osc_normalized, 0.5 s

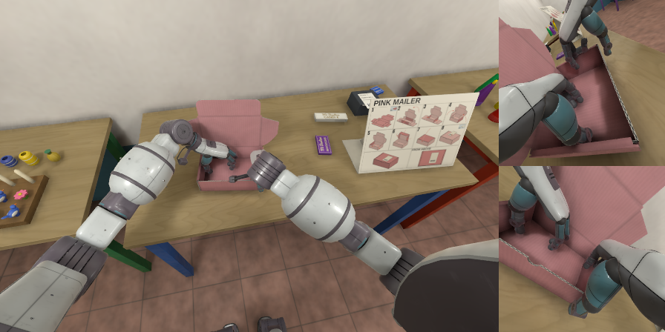R 552 -127 833, 4 -9 -99, 99 -13 5, 61, tips 21 3 153, 21 114 154, 9 54 92. L 635 27 802, 0 0 -100, -12 99 0, 66, tips 22 -19 153, 29 -108 154, 6 -104 154. Base. Head -9 54. Camera 100 -11 1533, 58 -10 -81, -16 -99 0

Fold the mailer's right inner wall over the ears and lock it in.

[-0.004, 0.015, -0.011, 0.000, 0.000, 0.000, -0.05, 0.000, 0.000, 0.000, 0.008, -0.013, 0.009, 0.003, -0.006, 0.012, 0.000, 0.000, 0.000, 0.000, 0.000, 0.000, -0.20, 0.000, 0.000, 0.000, 0.000, 0.000, 0.000, 0.000, 0.000, 0.000, 0.000, 0.000, 0.000, 0.000, 0.000]
